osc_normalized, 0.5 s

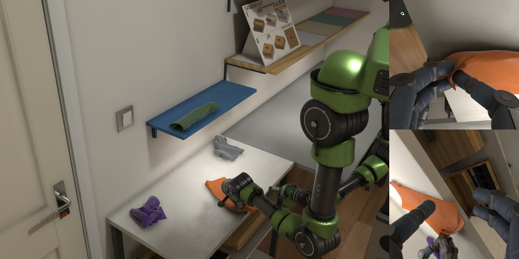R 359 -80 28, 66 4 -75, -70 38 -60, 46, tips 0 -32 146, 12 31 147, -12 31 147. L 452 19 42, 1 -43 -90, 99 -14 8, 0, tips 0 6 143, 12 -8 145, -12 -7 145. Camera -189 1071 1093, 55 -67 -50, -76 -64 1

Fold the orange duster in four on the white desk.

[0.190, 0.112, -0.085, -0.187, -0.019, -0.061, 0.21, 0.000, -0.010, 0.000, 0.000, 0.010, 0.000, 0.000, 0.010, 0.000, 0.000, 0.000, 0.000, 0.000, 0.000, 0.000, 1.00, 0.000, 0.000, 0.000, 0.000, 0.000, 0.000, 0.000, 0.000, 0.000]
